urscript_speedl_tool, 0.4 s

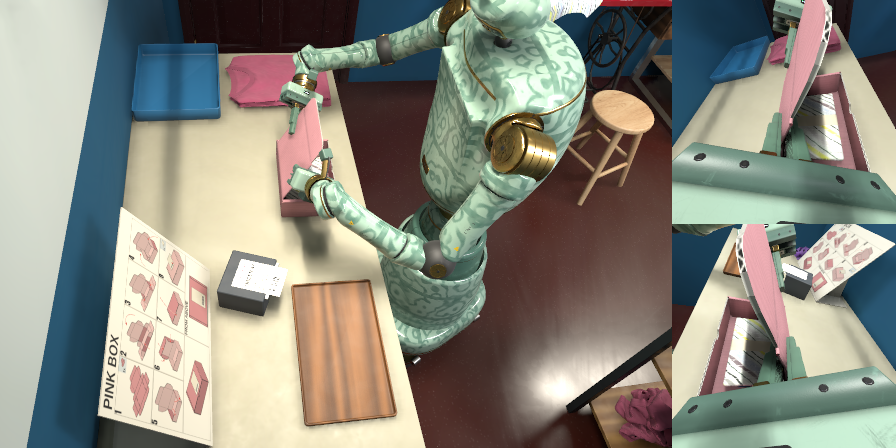R -17 980 1065, -12 44 -89, -87 -48 -12, 9. L 2 980 920, -35 44 83, 87 48 11, 8. Base. Camera 1123, 8 79 61, 100 -10 0

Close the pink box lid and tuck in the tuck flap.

speedl(in_tool([-0.009, -0.059, 0.005, -0.35, 0.00, -0.58]), a=5) # right
rq_move(241) # right
speedl(in_tool([-0.009, 0.059, 0.002, 0.35, 0.01, 0.60]), a=5) # left
rq_move(241) # left
set_base([0.000, 0.000, 0.000])
